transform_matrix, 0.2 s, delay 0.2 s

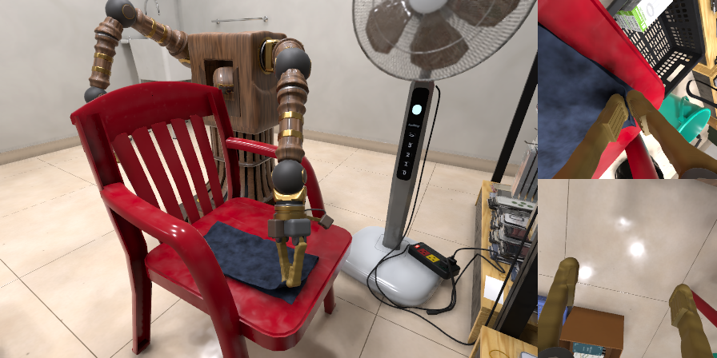R 475 -239 452, 0 0 -100, 0 100 0, 100. L 588 585 393, 42 30 -86, 35 82 46, 2. Camera 987 797 826, -75 -50 -42, -56 83 0
right matrix: -1.000 0.000 -0.002 0.475 0.000 1.000 0.000 -0.239 0.002 0.000 -1.000 0.452; gripper: 0.100
left matrix: -0.838 0.348 0.422 0.588 0.490 0.819 0.298 0.585 -0.242 0.456 -0.857 0.393; gripper: 0.002

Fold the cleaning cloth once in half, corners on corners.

right matrix: -1.000 0.000 -0.001 0.475 0.000 1.000 0.000 -0.239 0.001 0.000 -1.000 0.453
left matrix: -0.838 0.349 0.419 0.592 0.489 0.820 0.297 0.595 -0.240 0.454 -0.858 0.385; gripper: 0.020
